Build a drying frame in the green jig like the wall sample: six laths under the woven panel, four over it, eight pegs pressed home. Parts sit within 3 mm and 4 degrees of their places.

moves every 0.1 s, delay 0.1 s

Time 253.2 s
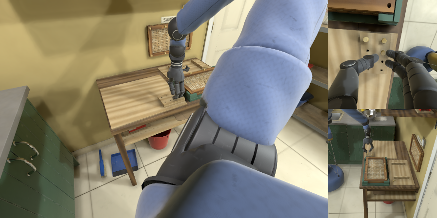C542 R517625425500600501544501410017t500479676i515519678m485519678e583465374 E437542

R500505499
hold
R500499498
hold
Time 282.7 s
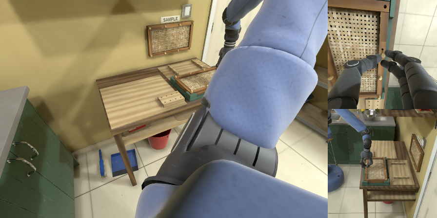C542 R597614463505600496544495410000t500487676i515515679m485505676e590466368 E437542

R501500499
R502502500
R502504500
R501503499
R500503499
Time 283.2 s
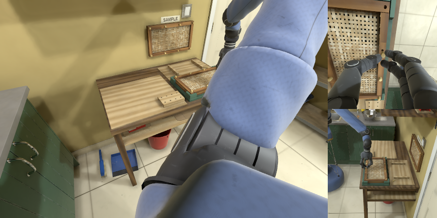C542 R598616463505600496544494410000t500487676i515515679m485505676e590467369 E437542

R500503499
R500504499
R500504499
R500505499
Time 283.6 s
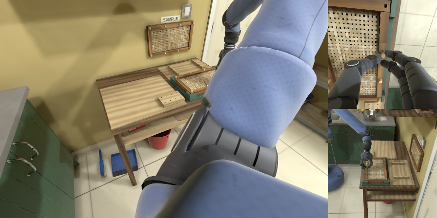C542 R598618463505600496544494410000t500487676i515515679m485505676e591468370 E437542

R500506499
R500506499
R500505499
hold
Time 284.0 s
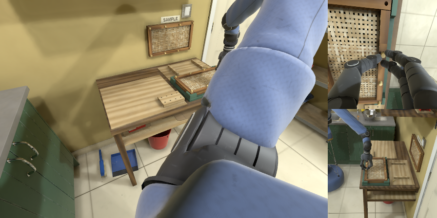C542 R598621464505600496544495410000t500488676i515515679m485505676e591470371 E437542

R500502498
hold
hold
R500499499
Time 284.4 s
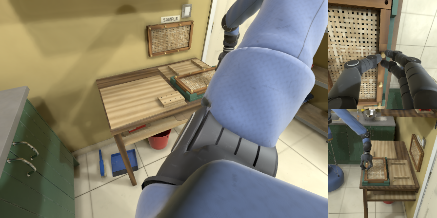C542 R598622463505600496544495410000t500488676i515515679m485505676e591470371 E437542

hold
Rt500504499i500492497
Rt500501500i500497499
Rt500499500i500501500m500501500
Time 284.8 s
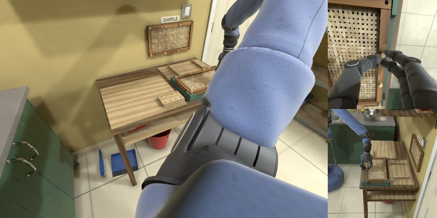C542 R598622464505600496544495410000t500487676i515515679m485505676e591470371 E437542

Rt500498500i500502500m500503500
Rt500497500i500503500m500504500
Rt500496500i500504500m500505501
Rt500495500i500504500m500509502
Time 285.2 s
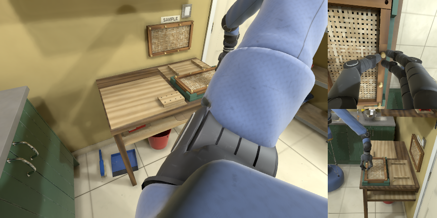C542 R598622463505600496544494410006t500484677i515518679m485508676e591470371 E437542

Ri500501500m500508502
Ri500499499m500507501
hold
hold
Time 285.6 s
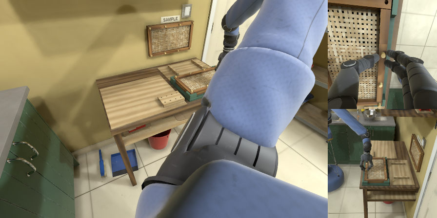C542 R598622463505600496544495410016t500480677i515519678m485517678e591470371 E437542

R500498499
R500496499
R500490499
R501485497501500501500
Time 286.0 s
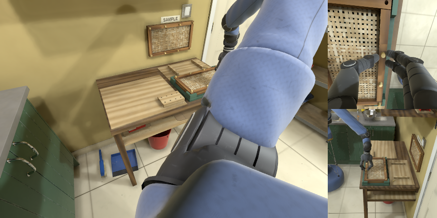C542 R598620463505600496544495410016t500480677i515519678m485518678e591469371 E437542

R505485492503500503500
R510490488504500505500
R511497488503500504500
R508504490
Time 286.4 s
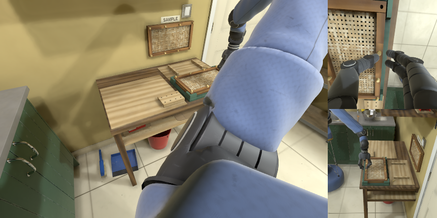C542 R601617460500600501544501410016t500480677i515519678m485518678e597466363 E437542

R504507494m500501500
R500506498
R499508499500500500500
R500510499t500498501
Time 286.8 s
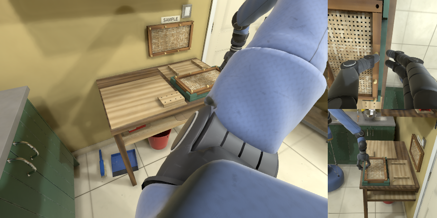C542 R602619459499600502544502410014t500482675i515519678m485519678e599467363 E437542

R500512499t500497501
R500513498t500496502
R500509499t500496502
Rt500495503
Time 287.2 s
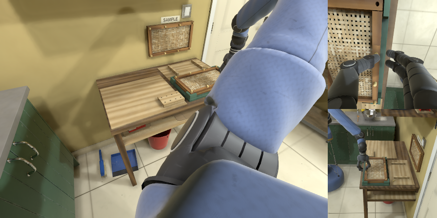C542 R602621459499600502544502410014t500482675i515519678m485519678e599469363 E437542

hold
Rt500494503
R500504498t500494503
R500498498
R500490499t500493503
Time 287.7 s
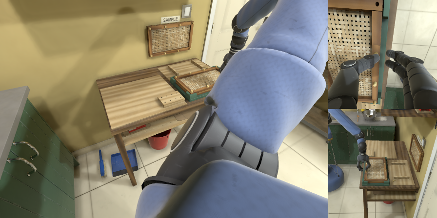C542 R602621459499600502544502410016t500481676i515519678m485519678e599469364 E437542

R499477504
R498467510t500501499
R497467518t500504498
R498475525
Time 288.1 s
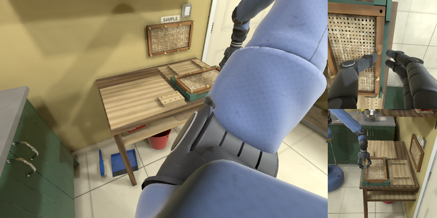C542 R602610463499600501544501410019t500477677i515519678m485519678e595464363 E437542

R498486523
R499492516
R498495507
hold
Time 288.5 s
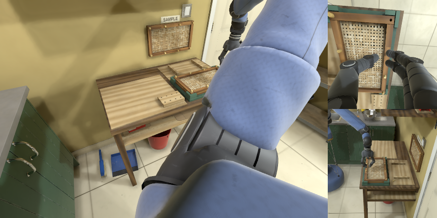C542 R601606471499600501544501410017t500479677i515519678m485519678e591465366 E437542

R500498498
hold
hold
hold
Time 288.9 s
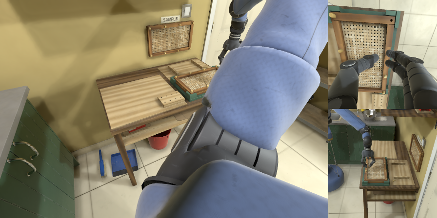C542 R601606471499600501544501410017t500479677i515519678m485519678e591465367 E437542

hold
R500499499
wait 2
Rt500497502i500504502m500503502
Rt500481506i500521506m500520506
Rt500458507i500540506m500546506
